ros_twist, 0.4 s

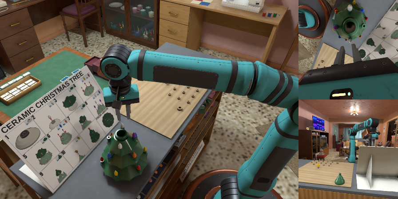R 542 118 225, 0 0 -100, 81 59 0, 22. Camera 227 590 812, 31 -67 -67, -91 -41 -1

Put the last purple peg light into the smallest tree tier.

twist: {linear: {x: -0.062, y: -0.205, z: -0.043}, angular: {x: 0.01, y: -0.01, z: 0.23}}
gripper: {position: 0.022}
